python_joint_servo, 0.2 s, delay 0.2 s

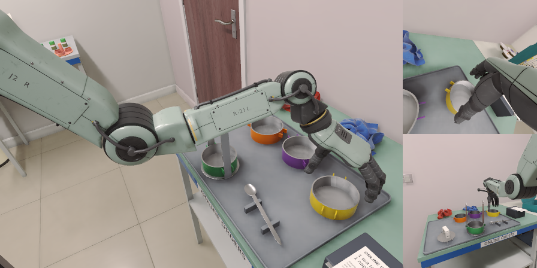R joints 29 29 71 -26 -74 46, 633 -388 89, 0 1 -100, 28 -96 -1, 115, tips 19 -12 148, 28 124 150, 5 125 150, -16 125 145. Torso joints 772. Base. Camera 129 -539 604, 48 63 -61, 73 -67 -12
arm.servo_j([0.506, 0.504, 1.234, -0.454, -1.284, 0.811])
arm.gripper.move(0.115)
arm.move_thumb(0.019, -0.012, 0.148)
arm.move_index(0.028, 0.124, 0.150)
arm.move_middle(0.005, 0.125, 0.150)
arm.move_ring(-0.016, 0.125, 0.145)
torso.move(0.772)
base.move(0.000, 0.000, 0.000)

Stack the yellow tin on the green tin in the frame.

arm.servo_j([0.502, 0.498, 1.142, -0.478, -1.193, 0.863])
arm.move_index(0.027, 0.123, 0.149)
